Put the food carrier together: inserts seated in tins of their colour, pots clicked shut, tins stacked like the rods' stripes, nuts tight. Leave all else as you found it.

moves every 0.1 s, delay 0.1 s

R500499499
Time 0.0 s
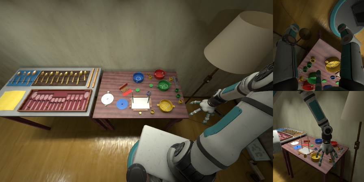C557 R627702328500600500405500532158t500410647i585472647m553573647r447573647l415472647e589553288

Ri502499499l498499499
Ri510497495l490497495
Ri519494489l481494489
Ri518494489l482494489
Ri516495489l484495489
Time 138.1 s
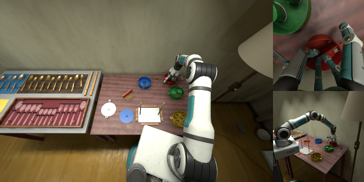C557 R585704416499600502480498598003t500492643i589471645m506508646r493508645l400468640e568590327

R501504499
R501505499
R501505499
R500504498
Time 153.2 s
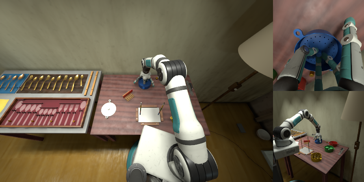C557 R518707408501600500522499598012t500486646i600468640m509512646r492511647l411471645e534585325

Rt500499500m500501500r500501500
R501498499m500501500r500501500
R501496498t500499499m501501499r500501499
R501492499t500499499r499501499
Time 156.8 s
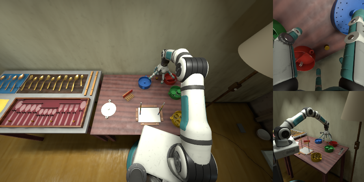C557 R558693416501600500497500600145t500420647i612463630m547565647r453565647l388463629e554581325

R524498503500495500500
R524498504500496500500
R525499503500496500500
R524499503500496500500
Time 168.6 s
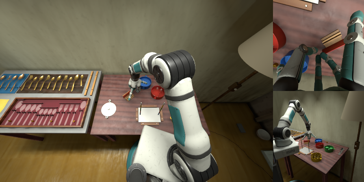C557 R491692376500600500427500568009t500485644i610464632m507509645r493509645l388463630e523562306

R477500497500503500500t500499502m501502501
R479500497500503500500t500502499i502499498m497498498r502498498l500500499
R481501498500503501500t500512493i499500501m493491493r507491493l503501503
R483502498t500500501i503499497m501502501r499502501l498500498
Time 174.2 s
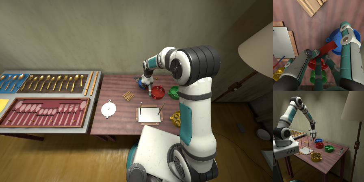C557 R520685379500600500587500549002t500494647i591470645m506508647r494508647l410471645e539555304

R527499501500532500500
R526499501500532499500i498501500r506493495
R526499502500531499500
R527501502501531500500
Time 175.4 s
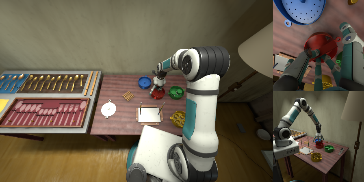C557 R544694381500600500589500454002t500494647i590471644m506508647r494508647l410471645e548559309

hold
R500499499
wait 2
R500499499
R499501499500501500500
R498503499499501501500i499500501m493494496r506494496
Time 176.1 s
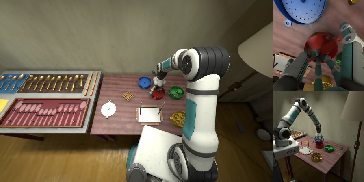C557 R543694381500600500589500454002t500494647i590471644m506508647r494508647l410471645e547559309

R498503499
R500504499
R500505499
R501505499
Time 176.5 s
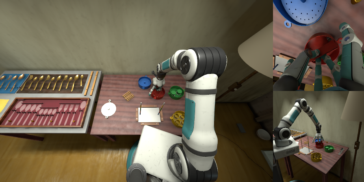C557 R542697381499600499589500454002t500494646i589471645m506508648r494508647l410471645e547560311

R501504499
R501504499
R500504499
R500504499
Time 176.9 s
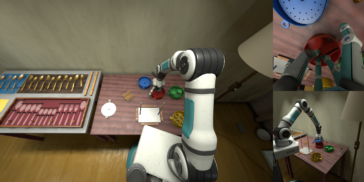C557 R543699381499600499589500454002t500494646i589471645m506508648r494508647l410471645e547562312

R500505499
R501505499
R501504499
R501504499m494493494r507494495
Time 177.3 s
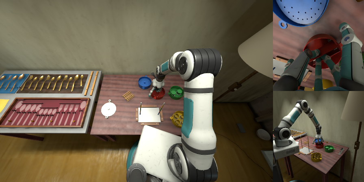C557 R543702381499600499589500454002t500494646i589471645m506508648r494508647l410471645e547563313

R500505499
R500505499
R500505499
R501505498
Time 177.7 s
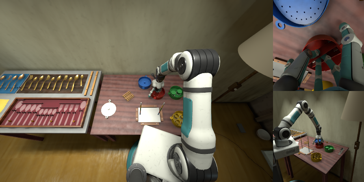C557 R542704381499600499589500454002t500495646i589471645m506509647r494508647l410471645e547564314

R501499499m494493495r505494496
hold
hold
hold
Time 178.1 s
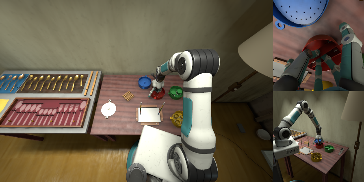C557 R543704381499600499589500454002t500495646i589471645m506509647r494509647l410471645e547564314

hold
Rm493492495r506494496
R500499498
R500497498500501500500
R500495498r506493495
R500496498
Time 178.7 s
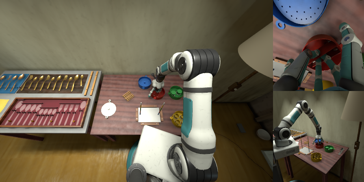C557 R542703381499600499588500453002t500495646i589471645m506509647r494509647l410471645e547564314

R500500498
R500503499500501500500
R500504499
R500505499
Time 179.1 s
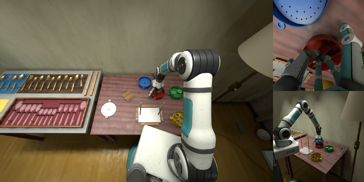C557 R542704381499600499588500452002t500495646i589471645m506509647r494509647l410471645e547564314

R500506498
R501498499
hold
hold
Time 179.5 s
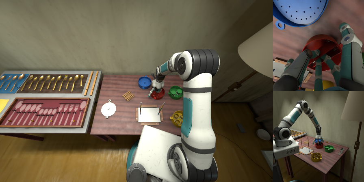C557 R542704381499600499588500452002t500495646i589471645m506509647r494509647l410471645e547564314

hold
hold
Rt500508496m492492494
R500498498
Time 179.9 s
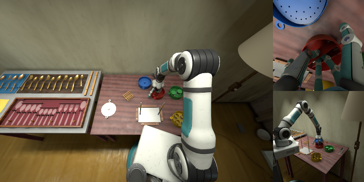C557 R542704381499600499588500452002t500494646i589471645m506509647r494509647l410471645e547564314

R500495498501498500500
R500494498
R500498498500498500500
R501503498
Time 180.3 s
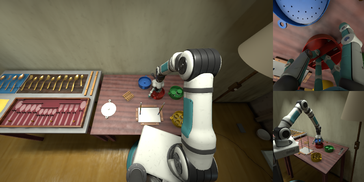C557 R542702381499600499589500455002t500494647i589471645m506509647r494509647l410471645e547563313

R501505499500499500500
R500505499500499500500
R500505498500499500500
R501504498
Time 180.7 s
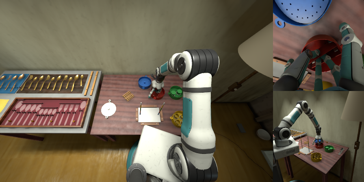C557 R542705380500600499590500456002t500495647i589471645m506509647r494509647l410471645e547565315

R501504499
R500505499
R500505499
hold
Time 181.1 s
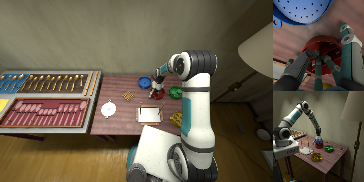C557 R542708380500600499590500456002t500495647i589471645m506509647r494509647l410471645e547566316

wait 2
Rt500505497m496495497r504496497
Rt500501500m499499500r501499500
Rt500499500m500501500r500501500
Rm500501500r500501500
Rt500499499m500501499r499501499
R501500499t500499499m501501499
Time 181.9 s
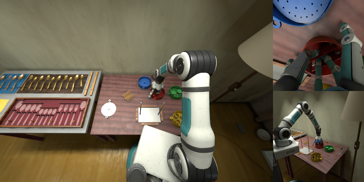C557 R542708380500600499590500456005t500493647i589471645m507510648r493510648l410471645e547566316

Rt500495500m502503500r498503500
Rt500491500i511496494m502503499r498503499l489497494
Rt500493500i513496492m501501499r499502499l485495491
Rt500497500i516495490r500500499l482494488
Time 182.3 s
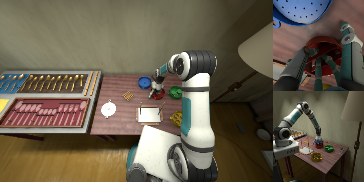C557 R542708380500600499590500456014t500486646i596469641m508513647r491513647l402469641e547566316

R500498499i513496491
R500495499i509497493l491497492
R501490499i507498494
R501484499i505498496l496499496
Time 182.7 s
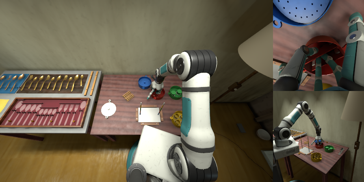C557 R542706380500600499590500456014t500486646i609465632m508512646r491512646l390464631e547565315

R501482499
R500486498
R500491499
R500495499
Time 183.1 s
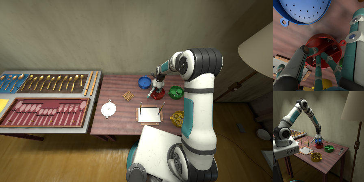C557 R542700380500600499590500456014t500486646i613463629m508512646r491512646l388464629e547562312

R501498499
hold
hold
hold
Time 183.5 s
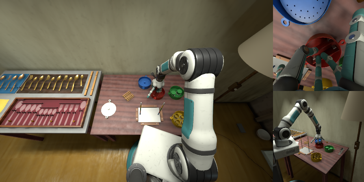C557 R542700380500600499590500456014t500486646i613463629m508512646r491512646l388464629e547562312

hold
hold
R500498499t500496500m503503500r498503500
R500497499t500492500m505506500r496506500
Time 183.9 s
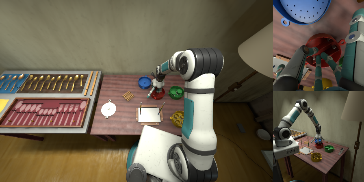C557 R542700380500600499590500456015t500485646i612463629m509513646r491512646l388464629e547562312

R501496499t500489500m506508500r494508500
R501496499t500489500m507509500r493510500
R501496499t500489500m507510500r493510500
R500494499t500489500m507510500r493510500
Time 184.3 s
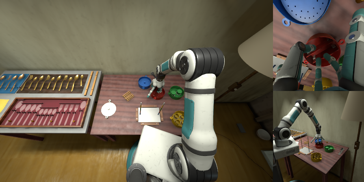C557 R542699380500600499590500456039t500472646i612463629m516522646r484522646l388464629e547561311

R500493499t500489501m507510501r493510501
R499493500500499500500t500488501m507510501r493510501
R497493502t500488500m507510500r493510500
R496493505500499500500t500488500m507510500r493510500
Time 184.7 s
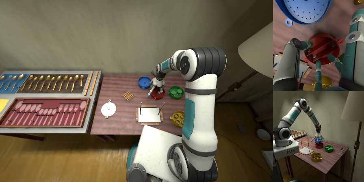C557 R541696381500600499590500457068t500457647i612463629m524534647r476534647l388464629e547560310

R495494506500498500500t500489500m507510500r493510500
R494495506501498500500t500489500m507510500r493510500
R492496508501498500500t500489500m507510500r493510500
R491496509500497500500t500489500m507510500r493510500
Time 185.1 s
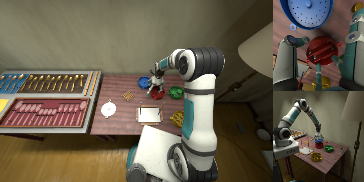C557 R538694384500600500591500459096t500443647i612463629m533545647r468545647l388464629e545561311

R491497510500497500500t500489500m507510500r493510500
R491497510500497501500t500489500m507510500r493510500
R490497510500497501500t500489500m507510500r493509500
R490498510501497500500t500489500m507509500r493509500
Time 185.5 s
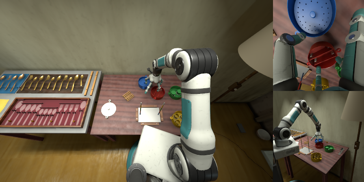C557 R534693389499600499593500464124t500430647i612463629m541557647r459557647l388464629e543563313

R490498511501497500500t500490500m506508500r493508500
R490498511500497500500t500493499
R490498511500497500500
R490498511501497500500
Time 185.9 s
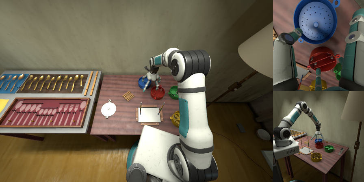C557 R529693395500600500595500468144t500420647i612463629m547564647r453564647l388464629e541567315

R490498511501497500500
R490498511500497500500
R490498511500497500500
R490499510501497500500
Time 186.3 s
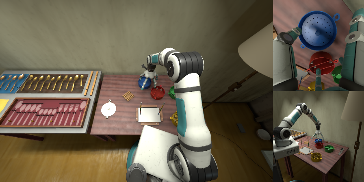C557 R525692400500600499596500473144t500419646i612463629m547565647r453565647l388464629e539571318

R490499510501497500500
R491499509500497500500
R493499508
R494501507501498501500
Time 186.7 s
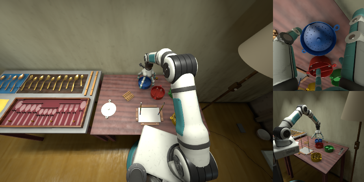C557 R520693405500600500597500477144t500419646i612463629m547565647r453565647l388464629e537574320

R494501506
R494502505500498500500
R496504504
R498505502
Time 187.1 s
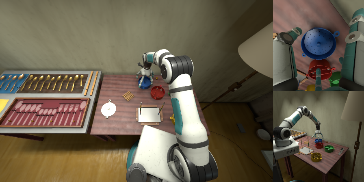C557 R518694407500600500598500479144t500419646i612463629m547565647r453565647l388464629e536578322

R500504500
R500504499
R501503499
R501502499
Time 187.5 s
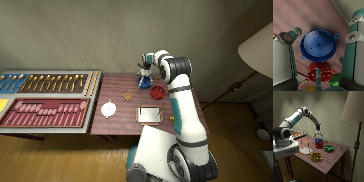C557 R518697408500600500598500479144t500419646i612463629m547565647r453565647l388464629e535579323

hold
R500500499
hold
hold
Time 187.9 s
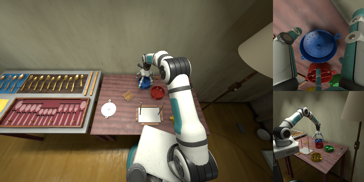C557 R518697408500600500598500479144t500419646i612463629m547565647r453565647l388464629e535580323

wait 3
R501502498
R501507498
R501513499
R501516499
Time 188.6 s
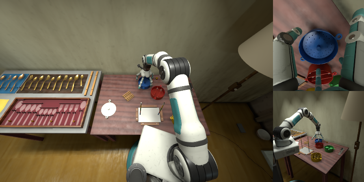C557 R518701408500600500598500479144t500419646i612463629m547565647r453565647l388464629e535582324

R501513499
R500508499
R500504499
hold
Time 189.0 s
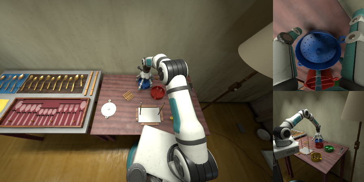C557 R518706408500600500598500479144t500419646i612463629m547565647r453565647l388464629e535584325

hold
Rt500505500r501500499
R501499499t500508500m498497499r503497499
hold
Rt500503500r503496500
Rm497496500r503495500
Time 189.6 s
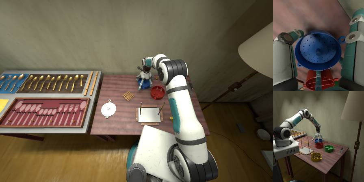C557 R518706408500600500598500479133t500426646i612463629m544561646r456560646l388464629e535585325

Rm497495500r504495500
Rt500502500m497495500r503495500
Rt500503500m497495500r504495500
Rt500502500m497495500r501499500
Rt500498500m499499500
Rt500509501i499501501m495494501r505492501l501500501
Rt500519501i496501503m490487501r510485501l503501503
Rt500527499i494502506m486482499r514480499l506501505
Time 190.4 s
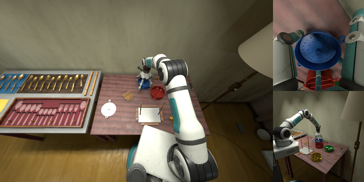C557 R518706408500600500598500479124t500428647i612464630m541555646r459556646l388464629e535585325

Ri494502505m487482499r514481499l506502505
R500494498t500527499i494502505m486481499r515479499l506502505
R500487498i494502505l506502505
R501475499i494502504l506502504
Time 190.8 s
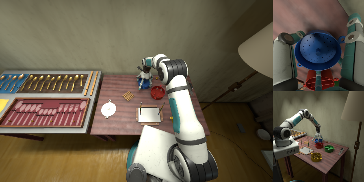C557 R518704407500600500598500479122t500429647i605466636m540554647r460555646l394466635e535583324

R501465499i494502504l506502504
R501455499i495502503l506502504
R500450497500499500500i494502504l507502504
R500446497500498500500i494502503l507502504
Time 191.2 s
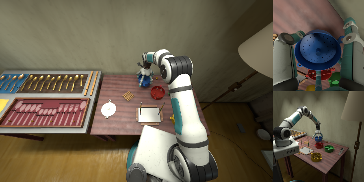C557 R518688407500600500598500480122t500429647i598468641m540554647r460555646l402468640e536573319

R501445497500498500500l507502504
R501445496500497500500
R501446494500496500500i496501502r514479499l504501502
R501446492499495500500
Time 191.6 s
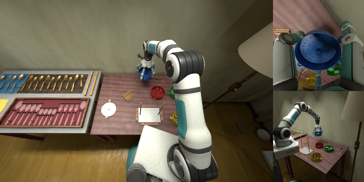C557 R518664406500600501599500484122t500429647i592470644m540554647r460555646l409470644e538563311

R501446490499494500500
R502448487500490500500
R502452481500485500500
R503467471500478500500
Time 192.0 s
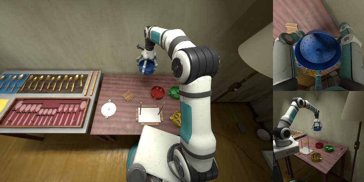C557 R518641401500600501600500497122t500429647i589471645m540554647r460555647l410471645e539553302

R503483464500471500500
R503493461500468499500
R504498460499468499500
R504499460499468500500
